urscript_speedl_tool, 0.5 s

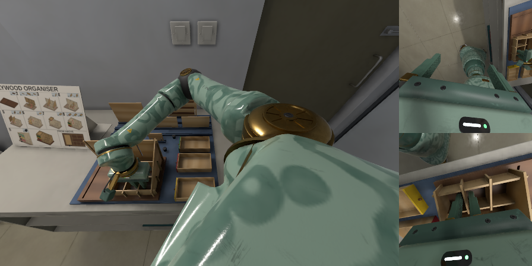R -218 487 206, 0 100 0, -100 0 -2, 16. L -396 182 -116, 0 100 0, 48 0 88, 110. Base. Head -62 46. Camera 543, 0 72 70, 100 0 0

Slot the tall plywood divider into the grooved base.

speedl(in_tool([-0.003, -0.001, -0.051, 0.01, 0.00, 0.04]), a=5) # right
rq_move(218) # right
speedl(in_tool([0.000, 0.000, 0.000, 0.00, 0.00, 0.00]), a=5) # left
rq_move(0) # left
set_base([0.000, 0.000, 0.000])
set_head([0.00, 0.00])
